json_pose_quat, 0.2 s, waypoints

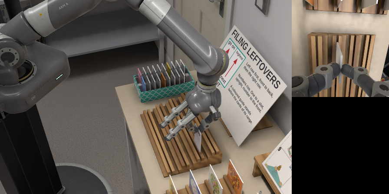R 635 242 957, -7 -7 -100, -66 -74 10, 0, tips 0 -12 175, 30 119 161, 0 11 177, -30 119 161. Base. Camera 1039 -619 1946, -43 61 -67, 84 54 -5
{"arm": {"position": [0.635, 0.242, 0.957], "rotation": [0.045, 0.934, -0.355, -0.019], "gripper": 0.000, "thumb": [0.000, -0.012, 0.175], "index": [0.030, 0.119, 0.161], "middle": [0.000, 0.011, 0.177], "ring": [-0.030, 0.119, 0.161]}, "base": [0.000, 0.000, 0.000]}

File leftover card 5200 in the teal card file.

{"arm": {"position": [0.616, 0.269, 0.989], "rotation": [0.051, 0.935, -0.350, -0.017], "thumb": [0.000, -0.003, 0.171], "index": [0.030, 0.111, 0.167], "middle": [0.000, -0.001, 0.172], "ring": [-0.030, 0.111, 0.167]}, "base": [0.000, 0.000, -0.001]}
